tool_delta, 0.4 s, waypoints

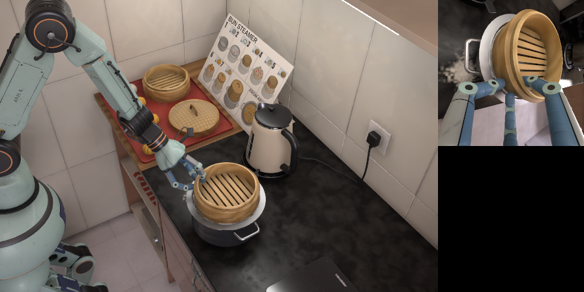R -69 1020 891, 63 74 -25, 4 -35 -94, 25, tips 0 -20 144, 21 11 147, -16 7 144. Base. Camera 1159, 0 70 71, 100 0 0

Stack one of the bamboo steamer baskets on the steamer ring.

R500500500500500500529t500485502i511507500m486509502 B500500500
